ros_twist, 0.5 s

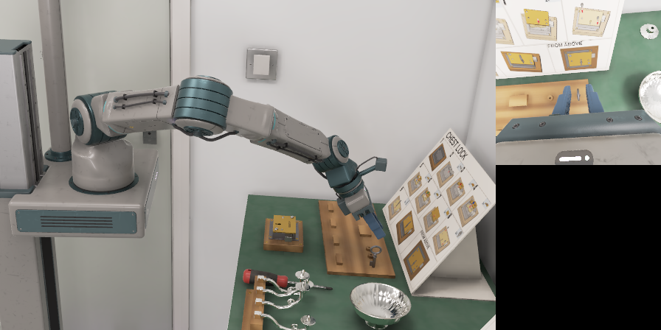R 710 -127 114, 58 -7 -81, -10 -100 1, 26. Base. Camera 328 -1328 779, 6 92 -39, 100 -4 4

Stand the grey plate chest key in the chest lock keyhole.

twist: {linear: {x: 0.002, y: 0.004, z: -0.049}, angular: {x: 0.00, y: 0.00, z: -0.02}}
gripper: {position: 0.026}
cmd_vel: {linear: {x: 0.000, y: 0.000}, angular: {z: 0.000}}
